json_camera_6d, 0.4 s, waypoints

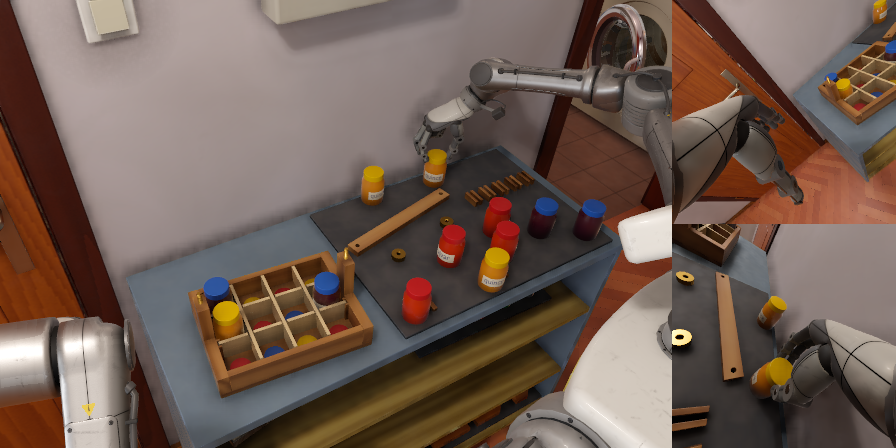R 248 -170 1449, -2 74 68, -100 -1 -2, 39, tips 14 23 134, 27 78 135, 7 78 135, -11 44 68. L -326 208 770, -2 74 68, 35 64 -69, 104, tips 9 10 133, 25 -112 135, 7 -113 135, -11 -113 131. Base. Camera 944, 2 -74 -68
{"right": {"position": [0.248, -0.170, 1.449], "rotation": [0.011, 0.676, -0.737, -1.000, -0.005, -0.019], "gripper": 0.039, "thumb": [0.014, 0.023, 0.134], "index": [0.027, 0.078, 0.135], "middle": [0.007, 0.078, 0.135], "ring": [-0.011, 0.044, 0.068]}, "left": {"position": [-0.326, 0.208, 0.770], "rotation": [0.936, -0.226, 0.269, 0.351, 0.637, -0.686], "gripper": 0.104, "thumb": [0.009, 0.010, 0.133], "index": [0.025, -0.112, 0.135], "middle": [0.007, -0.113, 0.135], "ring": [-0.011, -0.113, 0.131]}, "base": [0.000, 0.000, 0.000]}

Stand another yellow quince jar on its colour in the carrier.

{"right": {"position": [0.242, -0.180, 1.422], "rotation": [-0.006, 0.675, -0.738, -1.000, -0.016, -0.006], "gripper": 0.024, "thumb": [0.018, 0.061, 0.121], "index": [0.023, 0.057, 0.130], "middle": [0.006, 0.058, 0.128], "ring": [-0.011, 0.045, 0.063]}, "left": {"position": [-0.326, 0.208, 0.770], "rotation": [0.936, -0.226, 0.269, 0.351, 0.637, -0.687], "gripper": 0.104, "thumb": [0.009, 0.010, 0.133], "index": [0.025, -0.112, 0.135], "middle": [0.007, -0.113, 0.135], "ring": [-0.011, -0.113, 0.131]}, "base": [0.000, 0.000, 0.000]}
